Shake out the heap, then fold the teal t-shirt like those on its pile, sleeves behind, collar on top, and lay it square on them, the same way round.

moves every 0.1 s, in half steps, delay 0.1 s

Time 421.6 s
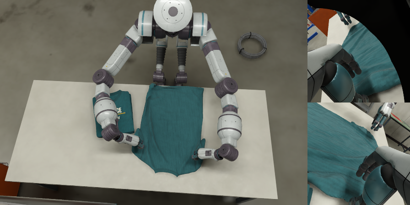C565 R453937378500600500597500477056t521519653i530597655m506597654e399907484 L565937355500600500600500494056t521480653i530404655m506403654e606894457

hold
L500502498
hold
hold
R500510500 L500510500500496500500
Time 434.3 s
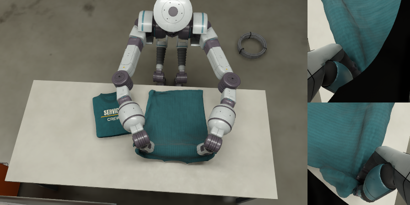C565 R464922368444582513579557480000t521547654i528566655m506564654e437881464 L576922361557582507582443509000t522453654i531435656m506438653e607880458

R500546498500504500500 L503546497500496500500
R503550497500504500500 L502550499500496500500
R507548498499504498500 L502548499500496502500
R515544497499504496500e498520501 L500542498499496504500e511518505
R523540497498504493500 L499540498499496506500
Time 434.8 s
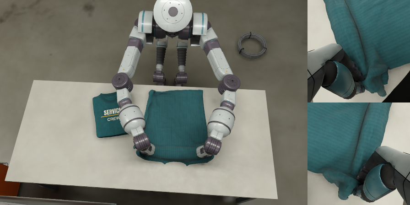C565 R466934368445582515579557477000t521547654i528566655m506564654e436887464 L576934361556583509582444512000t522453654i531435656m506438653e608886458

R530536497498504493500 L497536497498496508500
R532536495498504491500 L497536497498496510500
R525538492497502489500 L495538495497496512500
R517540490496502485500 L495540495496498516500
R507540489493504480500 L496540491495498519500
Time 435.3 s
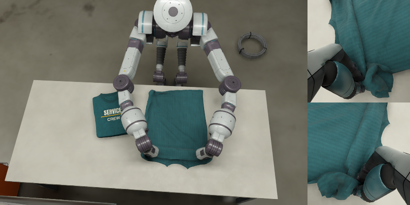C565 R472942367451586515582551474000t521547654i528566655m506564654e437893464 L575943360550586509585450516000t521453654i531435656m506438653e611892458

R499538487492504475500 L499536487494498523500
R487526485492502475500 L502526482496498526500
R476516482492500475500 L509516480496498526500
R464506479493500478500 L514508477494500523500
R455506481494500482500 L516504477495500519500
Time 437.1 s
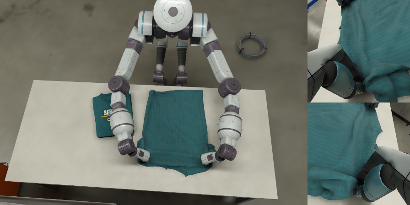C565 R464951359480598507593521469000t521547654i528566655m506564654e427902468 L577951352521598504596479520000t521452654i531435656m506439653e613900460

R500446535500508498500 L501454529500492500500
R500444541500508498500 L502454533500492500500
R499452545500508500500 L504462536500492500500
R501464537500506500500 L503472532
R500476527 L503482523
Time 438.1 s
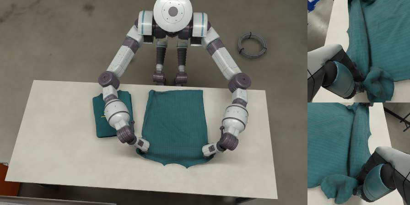C565 R464935372481598508590521461000t521547654i528566655m506564654e411900475 L578938363520598506594479528000t521452654i531435656m506439653e629897467

hold
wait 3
R500506500 L500506500500500502500
R500514500500502498500 L500512500
R500524500 L502518499500500502500
R498528500499500498500 L502522499
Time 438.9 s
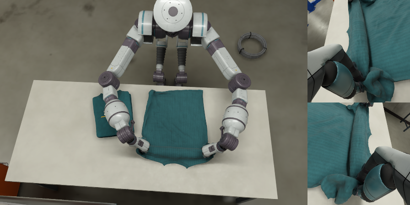C565 R465936372481598508590521461000t521547654i528566655m506564654e411901475 L577939363520598506594480528000t521452654i531435656m506439653e629898467

R498530500 L502524500498500501500
R498530500499500498500 L502524500497500503500
R500530498499500498500e495512505 L502524500499500504500
R499532498499500496500 L502526499499500504500e505510503
R498530491498500493500 L501526494499500506500e503510503
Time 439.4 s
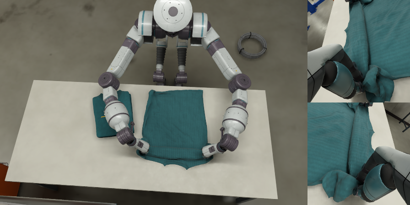C565 R464944372483598507590518461000t521547654i528566655m506564654e410905477 L578945363517598505594482528000t521452654i531435656m506439653e630902468

R497528487498500493500 L502522490498500508500e501512504
R498522481496500493500 L503520488498500508500
R499518477496500493500 L502516484496500507500
R496512474498500493500 L503514480498500508500
R496506472497500495500 L499508477499500506500
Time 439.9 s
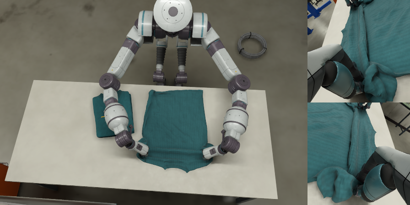C565 R464950368489599505591512460000t521547654i528566655m506564654e411909477 L578950360512599503595488528000t521452654i531435656m506439653e630904468

R497504470497500495500 L498504473499500504500
R501504471 L499500471497500503500
R500502475499502498500 L497500477
R502500484 L500502484
R500500492498500500500
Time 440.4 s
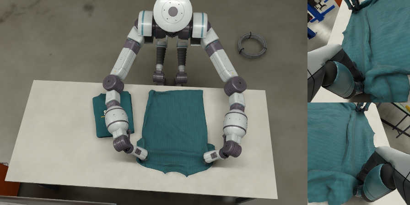C565 R464952361493600503591508460000t521547654i528566655m506564654e418908473 L578951354507600502596492528000t521452654i531435656m506439653e623904464

hold
hold
hold
R500500500 L500500500500500502500
hold
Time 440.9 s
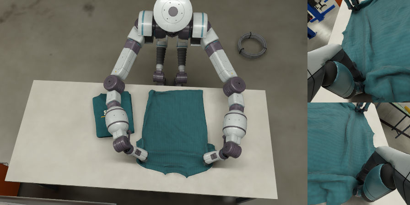C565 R464952359493600503591507460000t521547654i528566655m506564654e419908472 L578952353507600502596492528000t521452654i531435656m506439653e622904464

hold
hold
R492498500t504532486i500477490m500492495 L509500498t504468486i497523489m501506496
R481498502t503516493i501492496m500503499 L519498498t502484493i498506497m500495499
R468494503500502498500t501490499i501515501m500518501 L531496499500498502500t501510499i498486500m500478501
R464492504499504496500t500475500i499525499m501524501 L537492501500496502500t500526501i499474500m500473502
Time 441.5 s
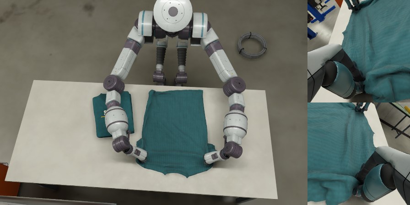C565 R462951360493600502591507460000t521547653i531566655m505565653e418908473 L579952352507600502596493528000t521451653i532434656m506437653e622904464

R462488505497506495500t500473501i499525499m500520500 L541488502499494504500t501530501i499476499m501478501
R463484507497506495500i499517499m500515500 L534480502499494506500t500519500i500483498m500486500
R465478508499506496500t500495500i500506500m500507500 L534478504499494504500t500506499i500494499m500494500
R469474507499506498500e470488513 L530474503500492502500m500498500e528486513
R471472507499508498500 L528472505500492502500t500499500
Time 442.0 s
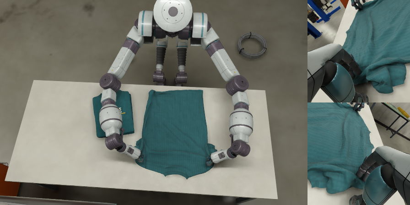C565 R454948361497600501590504456050t521522653i529594655m506592654e411908476 L587949353503600501595497532050t521478653i530407654m506407654e627904466

R473468508499508498500i500499500 L525468506500492502500i500501500
R477466509500506498500 L519466505497494503500
R482464508500506498500 L517464504498494501500
R484464508499506498500 L517466506500494502500
R486464507499506498500 L513464507500494502500
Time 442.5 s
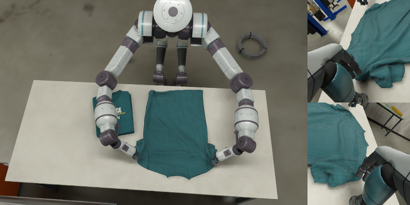C565 R447940363499600501587501451050t521523653i530593655m506593654e404905480 L594940354501600500592499538050t522477653i530407655m506407654e634901470

R490470506 L509472506
R497480505500502500500 L503480505500498502500
R500490502500502500500 L501492502
R498498500
hold
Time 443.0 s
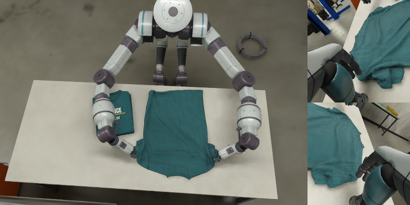C565 R445933365500600500585500448050t521523653i530593655m506593654e401904481 L596933355500600499591500541050t522477653i530407655m506407654e637899471

L498500500
hold
hold
R506504508500496500500t500504500i500496500m500497500 L496504507500504500500t500497500i500503500m500503500
R514508518500492500500i500497500m500499500 L491508518500508500500t500498500i500501500m500501500
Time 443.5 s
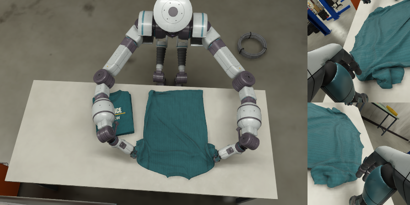C565 R445933364500600500585500447050t521523653i530593655m506593654e401904481 L596933355500600500591500541050t522477653i530407655m506407654e637899471

R522514528500486500500t501512498i500492498m500496499 L487514528500512500500t501488498i500507499m500504499
R525518533500482500500t500502500i500498500m500498500e487512511 L486518534500516500500t500499500i500502500m500502500e518510513
R525526533500480500500t500504500i500496500m500498500 L483526535500520500500t500497500i500502500
R521534530500480500500t500509498i500493499m500496499 L484532531502522500500t500490499i500507499m500504500
R517542523502482499500t500498500i500502500m500499500 L488540524502518500500t499501500i500500501m499500500
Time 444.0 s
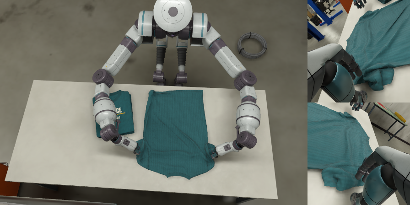C565 R449936370499600499590500457038t522530653i530587654m506590654e399907484 L593937361500600499595500532040t522471652i530412654m506410654e641902474

R511546515502486499500 L492544515502514500500t499504501i500498501m500500501
R506550510502492500500 L496550509500508500500m500499500
R502548507500496500500 L497550505i500499500
R501538502 L499538504
R500528502 L500528502
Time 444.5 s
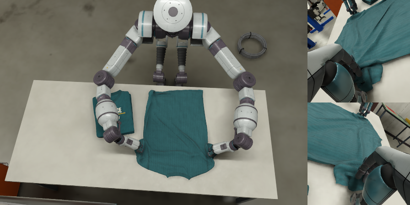C565 R453949375500600500595500468040t522528653i530589654m506588654e399913485 L591949366500600499598500520041t521473653i530411655m506411654e641908475

R500514500 L500514500
hold
hold
Lm500500501
hold
hold
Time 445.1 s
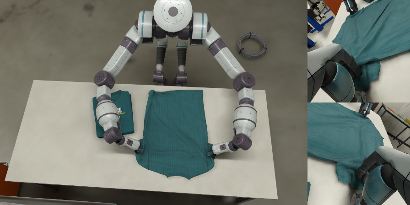C565 R453952375500600500595500468040t522528653i530589654m506588654e399915486 L591952366500600499598500520041t521473653i530412655m506412655e641910476

R500504500 L500504500i500499499m500499500
R500506500
L500506500
hold
Ri500500501
R500506498 Li500500501
Ri501500501
L500506498
hold
R500508500i500501500
hold
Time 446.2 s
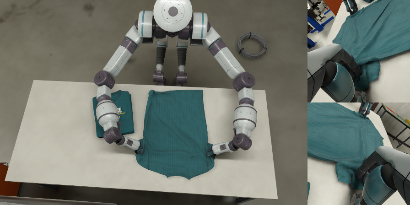C565 R453952375500600499595499468040t522528653i530588655m506588654e399915486 L591952366499600499598501520041t521473653i530411655m506411654e641910476

hold
Ri500501500
hold
Rm500501501
hold
Ri500502500
hold
hold
hold
hold
hold
hold
Rm499500499
hold
hold
Ri501501500
hold
hold
Rm501500501
hold
Ri500501501
hold
hold
Lm500499501
hold
Ri500502500
hold
Lm500499500
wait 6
Ri499501501
hold
hold
Ri500502500m500500499
hold
Rt500501500i501496500m500497500 Lt500497500i500502500m500502500
Rt500504500i501495500m500496500 Lt500494500i500505500m500505500
Ri500494500 Li500505500m500505500
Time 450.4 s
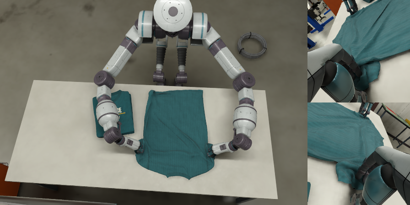C565 R453952375500600499595499468039t522528653i529588655m506588654e399916486 L591952366499600499598501520040t521472653i530412655m506412655e641910476

Rt500504500i500494499m500496500 Lt500495500i500505500m500505500
Rt500503501i500494500m500496501 Lt500495500i500505500m500505500
Rt500503500i500495500m500496500 Li500505500m500505500
Rt499504500i500496500m500495500 Lt500495500i500505500m500505500
Rt499505500i500495500m500495500 Lt500495500i500505500m500505500
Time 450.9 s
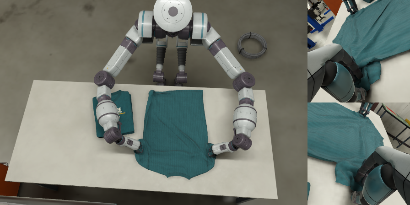C565 R453952375500600499595499468025t522534653i530579655m506581654e399916486 L591952366499600499598501520023t521464653i530419655m506421654e641910476

Ri500495500m500496500 Lt500495500i500506500m500505500
Rt500504500i500495500m500495500 Lt500495500i500506500m500505500
Rt500505500i500495500m500495500 Lt500495500i500506500m500505500
Rt500505500i500495500m500495500 Lt500495500i500506500m500505500
Rt500505500i500495500m500495500 Lt500495500i500506500m500505500
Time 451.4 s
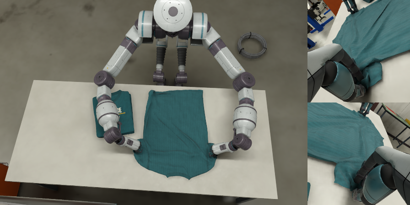C565 R453952375500600499595499468011t521541653i530572655m506573654e399916486 L591952366500600499598501520008t521456654i530428655m506428654e641910476

Rt500505500i500495500m500495500 Lt500495500i500506500m500505500
Rt500505500i500494500m500495500 Lt500495500i500507500m500505500
Rt500505500i500494500m500495500 Lt500494499i500507499m500505500
R498506500t500505500i500494499m500495500 Lt500492499m500505500
Rt500506500i500494499m500495500 Lt500494498i500506498m500501499
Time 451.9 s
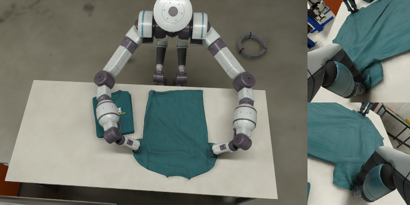C565 R453952375500600499595500468000t521546654i530566656m506566655e399915486 L591952366500600499598501520000t521453654i530434656m506435655e641910476

Rt500505499i500496499m500498500 Lt502481494i499514495m500504497
Rt501518494i499487495m500495497 Lt503470488i499522491m501508495
Rt503529488i499479491m501491495 Lt504464484i498527488m501510495
R500508498t504536484i498475489m501489494
hold
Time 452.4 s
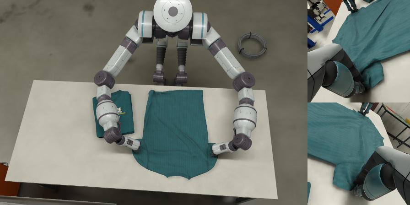C565 R453952375500600500595500468000t520547654i528565655m506562654e399915486 L591952366500600499598500520000t520452654i528434656m506438653e641910476

hold
R500506500
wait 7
R500508500
hold
R498506500
hold
hold
hold
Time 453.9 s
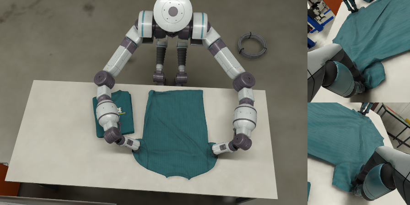C565 R453952375500600500595500468000t521548654i531563655m506561654e399915486 L591952366500600499598500520000t521451654i531435656m506439653e641910476

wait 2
R498500500 L502500500
R496494499 L504492499
R495484497 L509484498
R493476496 L511476497502500500500
R490472498 L514472495
R488474497 L515472496
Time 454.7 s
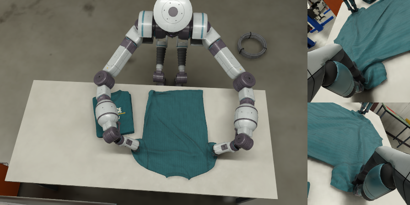C565 R452950375500600500595500468000t521548654i531563655m506561654e399914485 L592950366500600500598500520000t520450653i531434656m506443651e641909475

R484478496 L518478494500502498500
R485480494502500500500 L522482493
R485486494 L525486492
R485488494 L527488492
R487492495 L522494493
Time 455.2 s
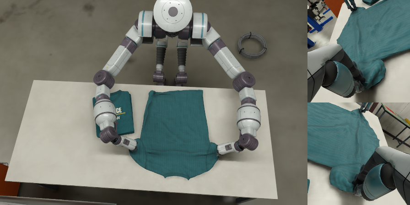C565 R448944374500600501595500468000t521548654i531563655m506561654e399911484 L598944364500600501598500519000t520450653i531434656m506442651e639905474

R491494496 L515496496
R494500499
L504500499
hold
hold
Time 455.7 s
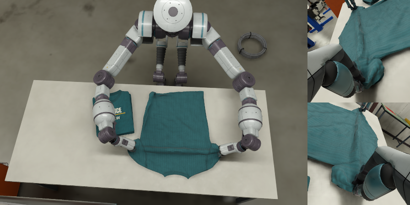C565 R446943373500600500595500468000t521548654i531563655m506561654e400910484 L601943363500600500598500519000t520450653i531434656m506442651e639904473

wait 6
R500506500 L500506500
R498514500 L502514500
R499522498 L504524499
R497526497 L505528497
R497530495 L503530497
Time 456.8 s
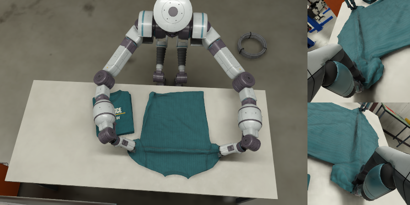C565 R446945373500600500595500468000t521548654i531563655m506561654e400911484 L601945363500600501598499519000t520450653i531434656m506442651e639905473

R495530495 L501528496e498504500
R497524495 L501522496
R497516497 L503514497
R497508497
L500504498
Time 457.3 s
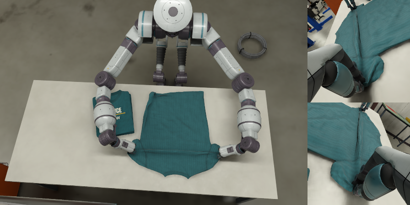C565 R445952372500600501595500468000t521548654i531563655m506561654e401914484 L602952362500600501598500519000t520450653i531434656m506442651e638907473

hold
R500500500
L500500500
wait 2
L498498500t505474489i498520492m500499500
L496496501t503496497i499501497m500491501
L496496501t502515500i498484500m499476504
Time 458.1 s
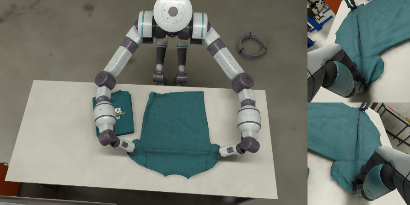C565 R445952372500600500595500468000t521548654i531563655m506561654e401914484 L602952362500600500598499519000t520450653i531434656m506442651e638907473

L498498500t501522501i496479499m500479503
Lt501525501i497480499m500484502
Lt500512500i499490499m500491500
Lt500503500i500498500m500494500
hold
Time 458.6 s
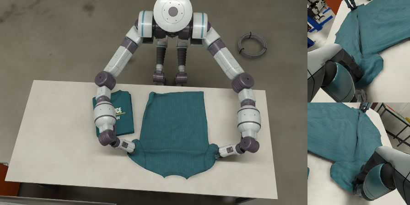C565 R445952372500600500595500468000t521548654i531563655m506561654e401914484 L601951362500600500598499519037t521472653i529412654m506417654e638907473

hold
hold
hold
L502476500t500502500i500498500m500498500
L501450504t500505500i500494500m500494500
L495422513t500506500m500494500
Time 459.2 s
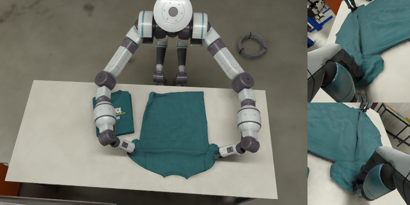C565 R445952372500600500595500468000t521548654i531563655m506561654e401914484 L601949362500600501598499519039t521472653i530412655m506412654e638906473

L481414526500502500500
L461422542500504500500e531480518
L439440555e537486524
L427458562502504500500
L421466563501504502500
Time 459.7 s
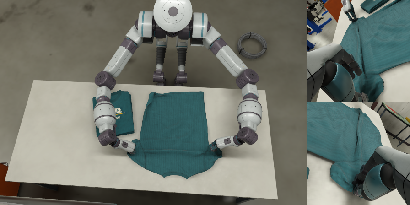C565 R445952372500600500595500468000t521548654i531563655m506561654e401914484 L592930372501600500598499517049t521477653i530407655m506407654e644901476

L418474564501504502500
L416478564501504502500
L416480566e514502512
L414484565502504500500e508502508
L414486565e507498506
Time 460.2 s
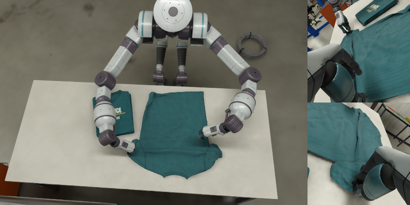C565 R445952372500600501595500468000t521548654i531563655m506561654e401914484 L571923389501600500599499514049t521477653i530407655m506407654e650902481

L414490565501504502500
L416492564
L416494566501504502500
L416498566
L416500566500504502500e490502491
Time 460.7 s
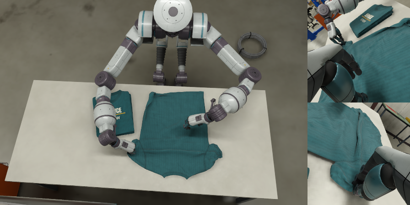C565 R445952372500600500595500468000t521548654i531563655m506561654e401914484 L550921406501600500599499511049t521477653i530407655m506407654e650903481

Re495494503 L416504566e488500491
L416504566500504502500e484502488
L415510568502504500500
L416512566
L416516564502502500500
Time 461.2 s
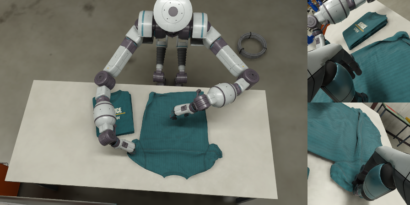C565 R445952372500600500595500468000t521548654i531563655m506561654e401913484 L528922423501600500600499509049t521477653i530407655m506407654e646904478

L418516564501504502500
L418520566500504502500e464506477
L418522566500504502500
L416524564
L419530563
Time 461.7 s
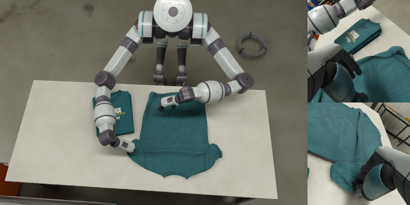C565 R445952372500600500595500468000t521548654i531563655m506561654e401913484 L507927440501600500600499506049t521477653i530407655m506407654e637906472

L421532563500504500500
L421534563e448516475
L421538563500504502500e446516477
L424538558e446520478
L439534547501502502500e452520484
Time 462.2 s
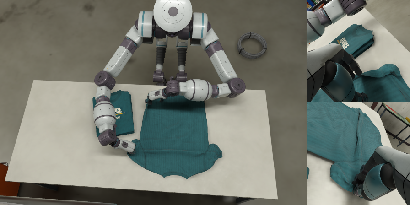C565 R445952372500600500595500468000t521548654i531563655m506561654e401913484 L489935455501600500600499504049t521477653i530407655m506407654e624910466

L459524533
L479512518
hold
L500500500
hold
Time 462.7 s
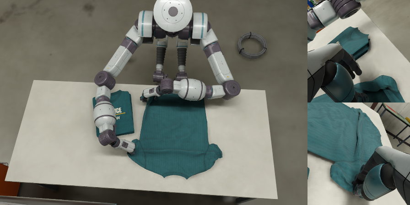C565 R445952372500600500595500468000t521548654i531563655m506561654e401913484 L479940462500600501600500503049t521477653i530407655m506407654e616913463

L502500500
L507500504500502500500
L515500508
L526502511500504500500
L532504512500504500500
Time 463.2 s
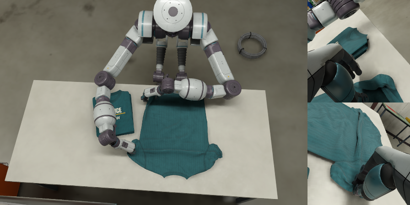C565 R445952372500600500595500468000t521548654i531563655m506561654e401913484 L481940463500600501600500502049t521477653i530407655m506407654e617914464

L535506515500504500500
L533508518500504500500
L533512516500506500500
L531514518500506498500
L531518516500506498500
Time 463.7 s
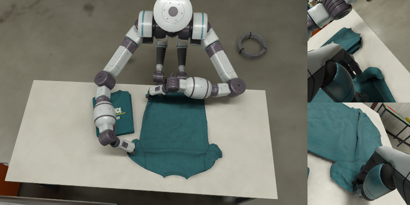C565 R445952372500600500595500468000t521548654i531563655m506561654e401913484 L490942467500600500600500497049t521477653i530407655m506407654e626915468

L529520517500506500500
L525524516
L519528515502502500500
L516532512
L510532511e512510511
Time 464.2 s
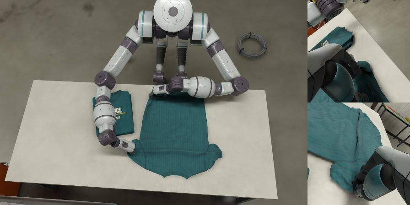C565 R445952372500600500595500468000t521548654i531563655m506561654e401913484 L496948471500600501600500494049t521477653i530407655m506407654e633919473

L493524511
L475512510
L463504507
L460500505
L462500505
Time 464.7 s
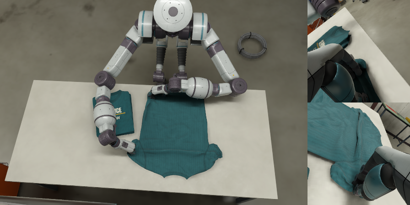C565 R445952372500600500595500468000t521548654i531563655m506561654e401913484 L492953474500600501600500494049t521477653i530407655m506407654e630921472

L462498505
L461496507
L461496507
L461498507
L464498506e463494483
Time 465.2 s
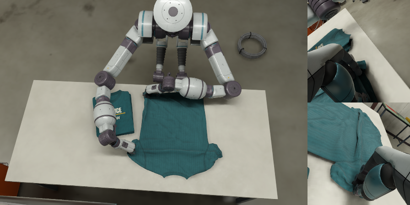C565 R445952372500600500595500468000t521548654i531563655m506561654e401913484 L482952475500600501600500494049t521477653i530407655m506407654e620922467

L463498507
L463498507
L461498507
L462498505
L461500507
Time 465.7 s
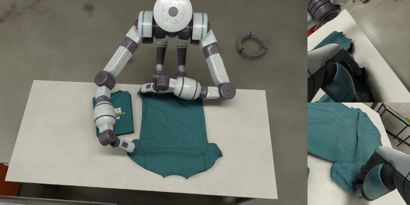C565 R445952372500600500595500468000t521548654i531563655m506561654e401913484 L472951477500600501600500494049t521477653i530407655m506407654e610922463

L463500507
L470500505
L479500503
hold
L498500501
